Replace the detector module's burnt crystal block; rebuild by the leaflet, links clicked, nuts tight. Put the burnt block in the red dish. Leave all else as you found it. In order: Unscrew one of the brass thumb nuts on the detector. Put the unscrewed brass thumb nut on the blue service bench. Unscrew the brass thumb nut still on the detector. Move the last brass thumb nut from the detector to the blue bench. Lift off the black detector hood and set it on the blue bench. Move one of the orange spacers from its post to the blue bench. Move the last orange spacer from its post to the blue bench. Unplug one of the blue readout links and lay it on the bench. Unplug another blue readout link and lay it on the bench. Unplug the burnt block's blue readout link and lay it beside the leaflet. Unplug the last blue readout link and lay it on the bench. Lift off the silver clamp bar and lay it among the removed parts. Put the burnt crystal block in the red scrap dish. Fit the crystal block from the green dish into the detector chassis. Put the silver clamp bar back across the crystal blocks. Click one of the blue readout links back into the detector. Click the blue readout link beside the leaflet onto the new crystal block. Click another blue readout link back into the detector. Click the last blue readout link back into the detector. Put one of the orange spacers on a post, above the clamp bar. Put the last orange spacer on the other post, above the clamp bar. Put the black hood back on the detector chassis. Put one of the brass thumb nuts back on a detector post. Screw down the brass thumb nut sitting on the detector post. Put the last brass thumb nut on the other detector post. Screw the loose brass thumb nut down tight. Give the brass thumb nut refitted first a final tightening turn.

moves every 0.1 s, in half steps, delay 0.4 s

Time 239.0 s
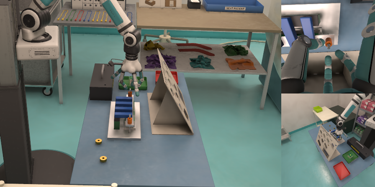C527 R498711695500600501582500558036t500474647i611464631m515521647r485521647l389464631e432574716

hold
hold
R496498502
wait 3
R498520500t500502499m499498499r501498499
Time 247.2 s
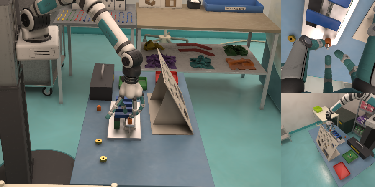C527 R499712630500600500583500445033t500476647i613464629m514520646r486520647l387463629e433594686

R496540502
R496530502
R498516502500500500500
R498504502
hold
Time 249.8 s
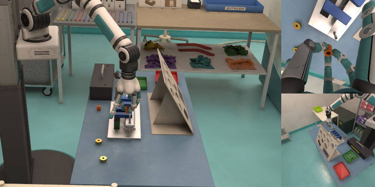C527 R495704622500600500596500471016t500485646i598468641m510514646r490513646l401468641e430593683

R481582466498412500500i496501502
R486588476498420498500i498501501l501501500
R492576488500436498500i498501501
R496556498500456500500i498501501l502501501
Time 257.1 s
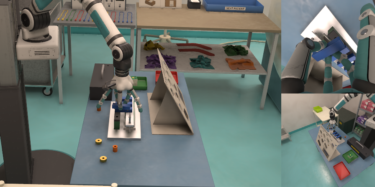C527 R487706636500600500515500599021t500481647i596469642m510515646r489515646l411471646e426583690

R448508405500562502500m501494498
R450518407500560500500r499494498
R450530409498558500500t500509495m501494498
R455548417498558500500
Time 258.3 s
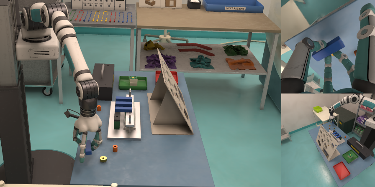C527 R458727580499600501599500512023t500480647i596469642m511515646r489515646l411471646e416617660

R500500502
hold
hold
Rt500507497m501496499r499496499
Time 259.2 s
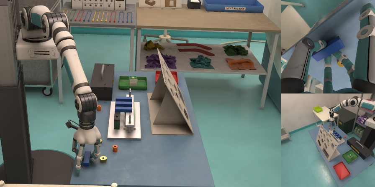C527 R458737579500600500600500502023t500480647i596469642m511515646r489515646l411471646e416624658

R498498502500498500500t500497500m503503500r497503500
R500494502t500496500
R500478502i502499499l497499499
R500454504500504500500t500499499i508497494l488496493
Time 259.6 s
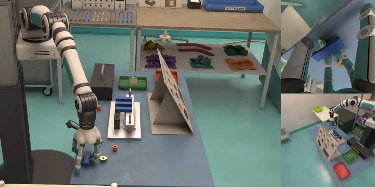C527 R458737579500600500600500502025t500478648i596469642m512516646r488516646l411471646e416625658

R502426512500518500500i511496491m500501500l487496492
R508406526500532500500i509497493r500501500l487496492
R519408550500544500500l487496491
R529424572500550500500i506498495l489497492
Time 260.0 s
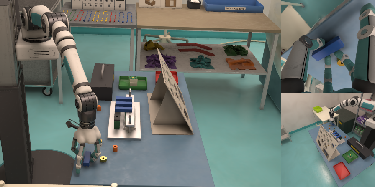C527 R458736579500600500600500502032t500475648i596469642m514519646r486519646l411471646e416623658

R537448587500552500500i504499497l493498494
R542468599502556500500i504499497
R542482603502560500500l497499497
R542490603502560500500i504499496
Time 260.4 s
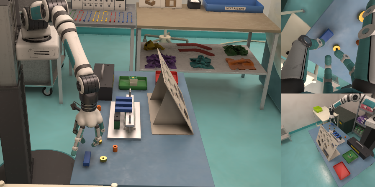C527 R460718585500600500598500480033t500474647i606466636m514520646r486520646l395466636e416607664

R542496605502560500500
R542498605502560500500
R544498603500558500500
R544498603500556500500
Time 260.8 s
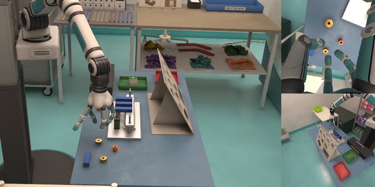C527 R468710603500600500584500445034t500474647i609465633m514520646r486520646l388464630e419591675

R542498605502554500500
R540498601502550500500
R534506589500542500500
R527514570500532498500
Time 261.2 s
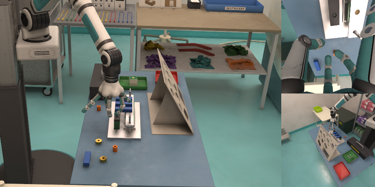C527 R479709629500600499545500411034t500474647i609465632m514520646r486520646l389464631e423584686

R515522538502516498500
R502524512
R498516500
R498504500500500500500
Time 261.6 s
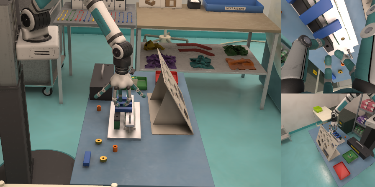C527 R489710651499600499509500400034t500474647i609465632m514520646r486520646l389464631e428580696

hold
hold
R498508502
R498520502
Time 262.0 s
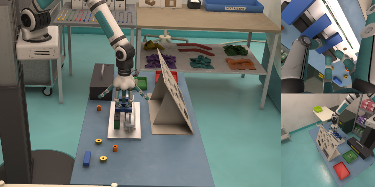C527 R491715656500600500502500400034t500474647i609465632m514520646r486520646l389464631e430582697

R498524500
R498518500
R498514500
R498514502
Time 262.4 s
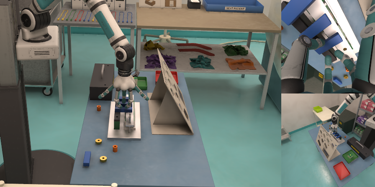C527 R491716656500600500502500400034t500474647i609465632m514520646r486520646l389464631e431582697

R498508502
hold
hold
Rt500502500m500499500r501499500
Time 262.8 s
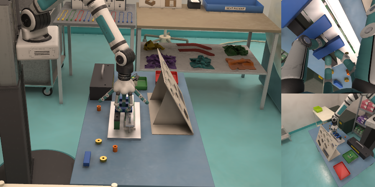C527 R491721656500600500502500400034t500474647i609465632m514520646r486520646l389464631e433585696

Rt500505500m497496500r503496500
Rt500508500m495494500r505493500
Rt500505500m497497500r503496500
Rt500505500m501501500r500500499
Rt500511494i502499498m495491495r506491495l500500499
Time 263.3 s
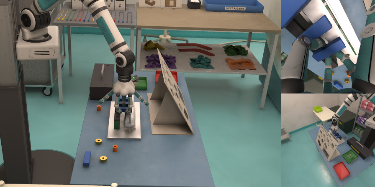C527 R491722656500600500502500400033t500475647i609465632m514520646r486520646l389464631e433585695

Rt500522486i499500500m488482488r512483488l502501502
Rt500529478i496501503m483476481r517476481l505502504
Rt500528479i495502504m485477482r515477482l506502505
R498494500i496501503m485477483r514477483l506502505
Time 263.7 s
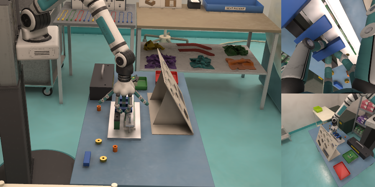C527 R491722656500600500502500400026t500480647i609465632m512518647r488518647l389464631e433585695

R498488500i498500501m486477483l506502505
R498480500i499500500
R498472500
R498472502
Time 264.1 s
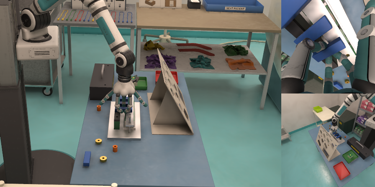C527 R491722656500600500502500400020t500483646i602467639m510516646r491516646l395466636e433586695

R498482502
hold
Ri504499497m487476483r513476483
hold
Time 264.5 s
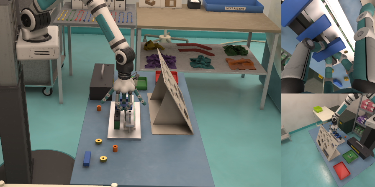C527 R491718655500600500502500400020t500483645i596469643m509516646r491516646l400468640e432584696

R496494502t500526482m489478485r511478485
R496480502t500521487i504499497m492482489r508482489l501500501
R500464496t500516491m495485493r505485493
R504452472t500513493m496487494r503487494
R509448444t500512494m497489495r502489495
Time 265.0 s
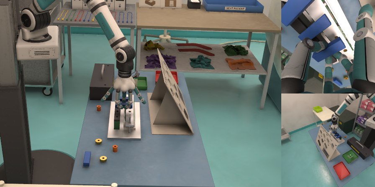C527 R491717656500600500502500400020t500482646i595469643m510516646r491516646l400468640e431583697

R515464420t500511495m498491496r502491496
R518486406t500510495m499492497r501492497
R518502402t500510495m500492497r501493497
R518512402t500509495m500493497r500493497
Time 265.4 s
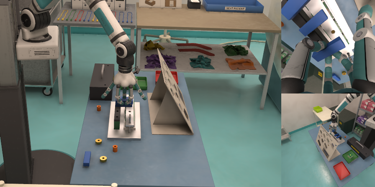C527 R492708651500600500502500400021t500481646i594470644m510515646r490515646l402468641e429580697

R518524406
R516536410m500494498r500494498
R513554420t500509496m501494498
R511568434r499494498
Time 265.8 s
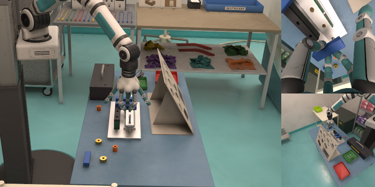C527 R496706633500600501502501400022t500480647i594470644m511515646r489515646l402468642e430588688

R509580452
R505584470
R502570488r499495498
R500550498
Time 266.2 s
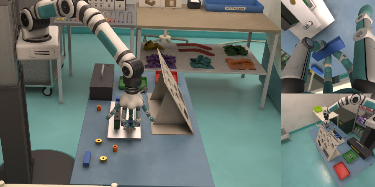C527 R500717611499600501502501400022t500480647i594470644m511515646r489515646l402468642e434608677

R498532502
R498518502
R498506502
R498500502
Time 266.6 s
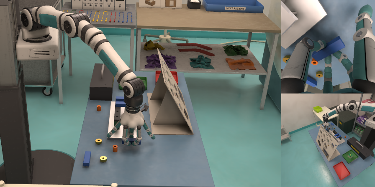C527 R501733605499600501502501400023t500480647i594470644m511515646r489515646l402468642e437628672

hold
hold
R498500502500498500500t500505498i503499498m501497500r499497500
Rt500500501i501500500m500500501r500500501l499500500
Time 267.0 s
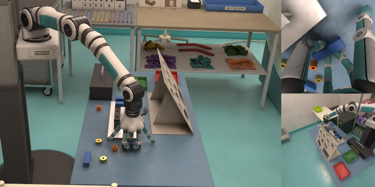C527 R501737605500600500502500400022t500480647i594470644m511515646r489515646l402468642e437631671

Rt500499500m501500500r500501500
R498500502500502500500m501500499r499501499
R498500502t500499499m501501499
Rm502501500r498501500
Rt500496499i504498497m504504500r497503500l497499498
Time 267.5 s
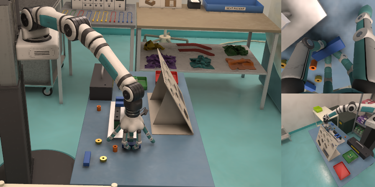C527 R501737605500600500503500400023t500479647i594470644m511516647r489516647l402468642e437632671

R498494502m503503500
R498476502t500498500i507498495l495498496
R498454502i510497493l492497493
R496426510i511496492l491497493
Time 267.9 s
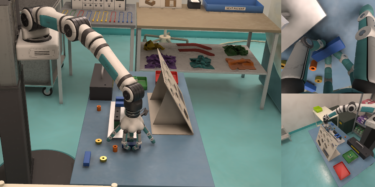C527 R501738605500600500502500400026t500477647i595470643m512517646r488517646l402469641e437632671

R494404522i509497492r500501501l491497493
R491400542l494498495
R487412564l497499497
R483430584i502499498
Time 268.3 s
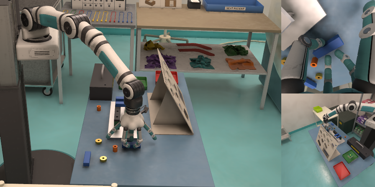C527 R502734605500600500502500400033t500474647i600468640m514519646r486519646l399467639e437628672

R482448598l498499498
R480466606l497499497
R480478608
R480488610
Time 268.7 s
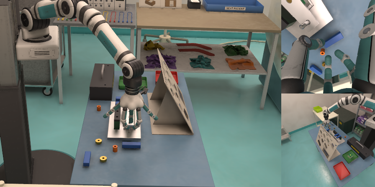C527 R500713614500600500502500400034t500475647i607465635m515520646r486520647l389464631e434605678

R480496610
R480500610
R480506606
R483526584
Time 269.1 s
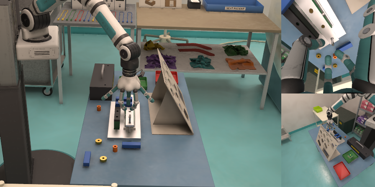C527 R497705633500600500502500400034t500475647i606465635m515520646r486520647l388464630e430586691

R487544558
R493544530
R496532508
R498516500
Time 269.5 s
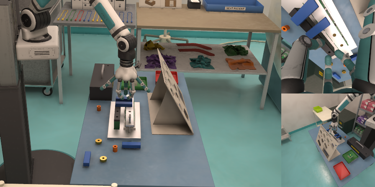C527 R492705661500600500502500400034t500475647i606465635m515520646r486520647l389464631e427576702

hold
hold
hold
R498510500
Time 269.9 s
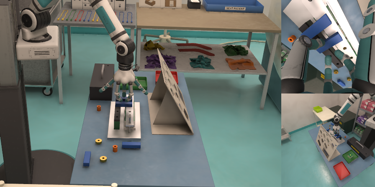C527 R491714669499600500502500400034t500475647i606465635m515520646r486520647l389464631e430578704

R498520500
R498522500
R498518500
R498516500
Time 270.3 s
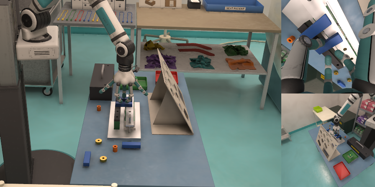C527 R491715669500600500502500400034t500475647i606465635m515520646r486520647l389464631e430578703

R498512500
R498506500
hold
hold
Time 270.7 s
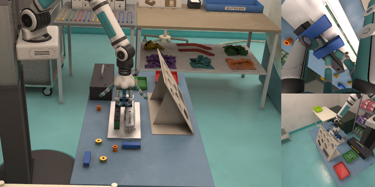C527 R491720669500600500502500400034t500475647i606465635m515520646r486520647l389464631e432581702

Rt500502500i507498494m499500501r501498500
Rt500506500m497497501r503495500
Rt500507500m495494500
Rm497495500r503495500
Rt500500499m497495499
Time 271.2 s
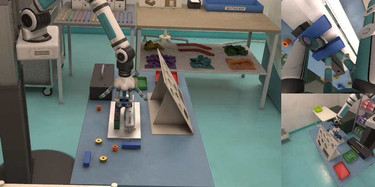C527 R491722668500600500502500400034t500475647i606465635m515520646r486520647l389464631e433582702

Rt500508496i499500500m497495497r504494497l499500499
Rt500520488i497501503m490486490r510486490l501500501
Rt500529480i494502505m485479483r515479483l504501504
Rt500531478i494502505m485478482r516478482l506502505
Ri493502505r514478482l507502506
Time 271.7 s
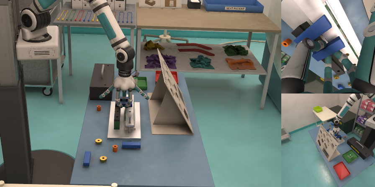C527 R491722668500600500502500400025t500479648i613463629m512517648r488517648l389464631e433582702

R498488500t500529480i494502505l506502505
R498480500i494502504r513477483l506502505
R498474500i494502504m488478484l504501503
R498472502
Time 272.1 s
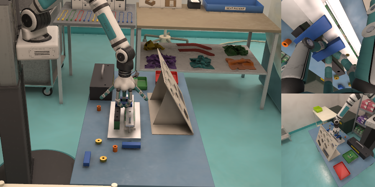C527 R491722669500600500502500400020t500482646i608465634m510515646r490515646l391465633e433582702

R498482502i495502503r512477484
R498492500
Ri496502502m488477484
R498498500
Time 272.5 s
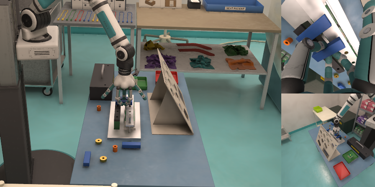C527 R491719668500600500502500400020t500482646i599468640m509515645r491515646l399467639e432580702

Ri497501501m489477484
Ri496501502r511477484
hold
R498498500
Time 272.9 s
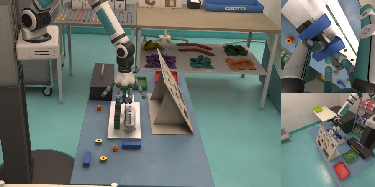C527 R491717668500600500502500400020t500482646i593470643m509515646r491515646l400467640e431579703

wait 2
R498478500t500524484i499500500m492480488r508479487
R498454502t500519489m496484492r504483491l501501501
R496426506t500516492m498487494r502486493
R494404514t500513493m499488495r501488495
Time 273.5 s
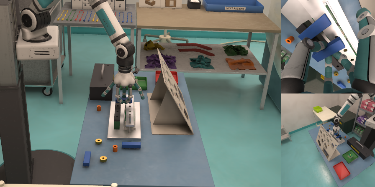C527 R491717668500600500502500400020t500482646i589471645m509515646r491515646l400467640e431579703

R489402536t500512494m500490496r500490496
R485414560500500500500t500511494m501492497r499491497
R485440584t500511495m501493498r498492497
R488468600t500510495m502493498r498493497
